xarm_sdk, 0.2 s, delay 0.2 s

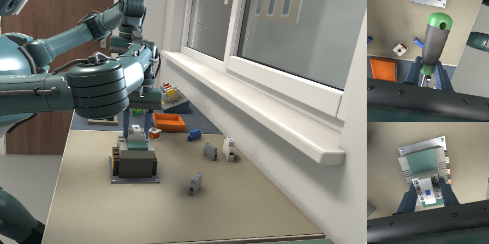R 416 -38 107, -1 0 -100, -100 -9 1, 43. L 383 156 217, -1 1 -100, -100 0 1, 26. Base. Camera 377 -850 402, 19 94 -29, 98 -16 12
right.set_servo_cartesian([416.4, -38.3, 107.4, 179.6, 0.0, -85.0])
right.set_gripper_position(331)
left.set_servo_cartesian([383.2, 156.2, 216.7, 179.6, 0.5, -89.9])
left.set_gripper_position(204)
base.move(0.0, 0.0, 0.0)

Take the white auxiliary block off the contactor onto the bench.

right.set_servo_cartesian([424.9, -34.6, 129.9, 179.9, 0.2, -85.0])
right.set_gripper_position(254)
left.set_servo_cartesian([382.8, 156.1, 217.4, 179.6, 0.5, -89.9])
left.set_gripper_position(0)
